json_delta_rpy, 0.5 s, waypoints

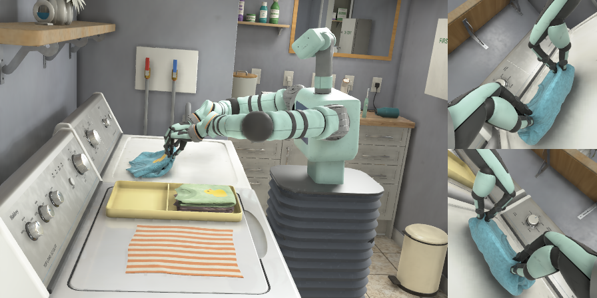R 571 -60 57, 32 12 -94, 88 32 35, 0, tips 13 31 105, 19 43 106, 3 45 105. L 571 53 56, 32 -12 -94, -88 33 -34, 0, tips 12 -30 105, 18 -41 105, 3 -42 105. Base. Camera 573 1702 529, -11 -96 -26, -99 9 8

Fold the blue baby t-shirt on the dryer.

{"right": {"position": {"x": -24.6, "y": -0.4, "z": -30.6}, "rotation": {"roll": -0.1, "pitch": 0.1, "yaw": 0.0}, "grip": 0.00, "thumb": {"thumb_x": 2.2, "thumb_y": 24.1, "thumb_z": -10.1}, "index": {"index_x": -3.3, "index_y": -15.0, "index_z": -7.1}, "middle": {"middle_x": 0.7, "middle_y": -6.5, "middle_z": -3.3}}, "left": {"position": {"x": -24.9, "y": 0.3, "z": -30.3}, "rotation": {"roll": 0.0, "pitch": 0.1, "yaw": -0.1}, "thumb": {"thumb_x": 3.4, "thumb_y": -22.8, "thumb_z": -9.3}, "index": {"index_x": -1.6, "index_y": 14.3, "index_z": -6.7}, "middle": {"middle_x": 0.4, "middle_y": 4.9, "middle_z": -2.6}}, "base": {"forward": 0.0, "left": 0.2, "turn_left": 0.0}}
